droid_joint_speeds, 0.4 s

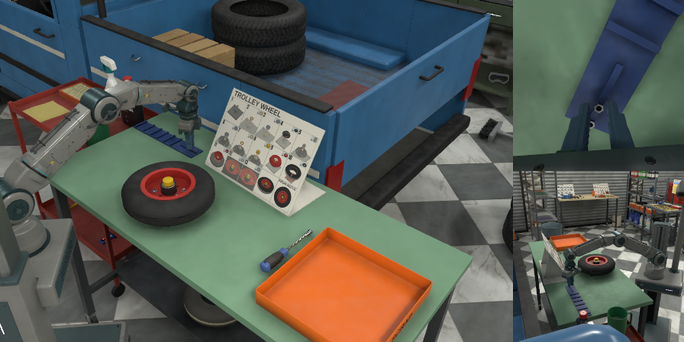R joints 50 56 2 51 -2 73 59, 508 -514 914, 0 0 -100, 96 -29 0, 18. Torso joints 475. Base. Camera -1163 -579 1939, 82 -9 -57, -10 -99 1

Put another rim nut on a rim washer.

[0.00, 0.02, 0.00, 0.01, 0.00, -0.02, 0.00, 0.83, 0.000, 0.000, 0.000, 0.000]
